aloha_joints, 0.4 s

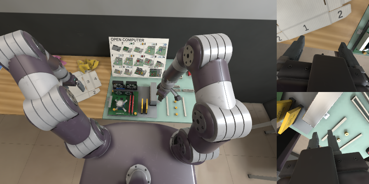R joints -11 14 42 107 2 18 -42, 355 -129 116, -1 1 -100, 77 -64 -2, 26. L joints 38 23 30 94 0 32 -38, 369 425 152, 1 0 -100, 0 -100 0, 94. Torso joints 805. Base. Camera 7 5 807, 48 2 -88, 5 -100 0
[0.655, 0.408, 0.520, 1.643, 0.004, 0.563, -0.658, 1.00, -0.189, 0.243, 0.726, 1.874, 0.042, 0.308, -0.733, 0.28, 0.805, 0.000, 0.000, 0.000]

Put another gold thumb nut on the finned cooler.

[0.655, 0.407, 0.520, 1.644, 0.003, 0.562, -0.657, 1.00, 0.104, 0.398, 0.753, 1.756, -0.005, 0.245, -1.493, 0.28, 0.805, 0.000, 0.000, 0.000]
